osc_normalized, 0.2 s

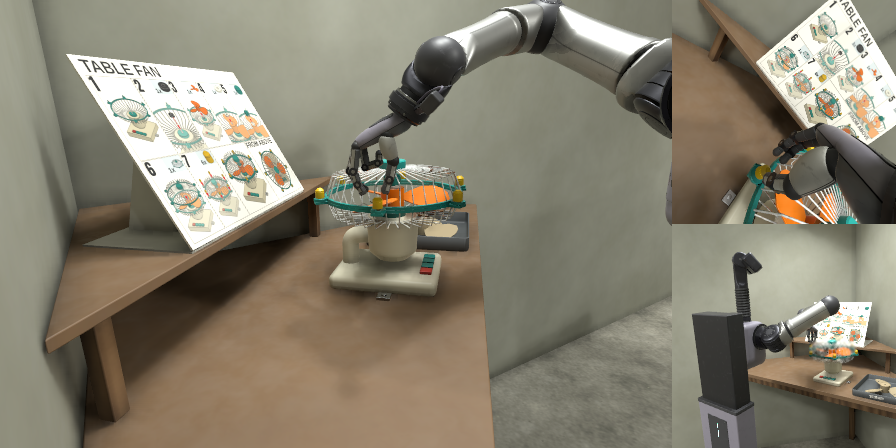R 490 -96 970, -1 0 -100, 100 0 -1, 21, tips 13 22 105, 20 56 106, 6 55 105, -9 35 50. Base. Camera 349 541 1096, 30 -92 -27, -95 -30 -4

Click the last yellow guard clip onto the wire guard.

[0.044, -0.002, -0.043, 0.000, 0.000, 0.000, 0.44, 0.000, 0.000, 0.000, 0.000, 0.000, 0.000, 0.000, 0.000, 0.000, 0.000, -0.001, 0.007, 0.000, 0.000, 0.000]
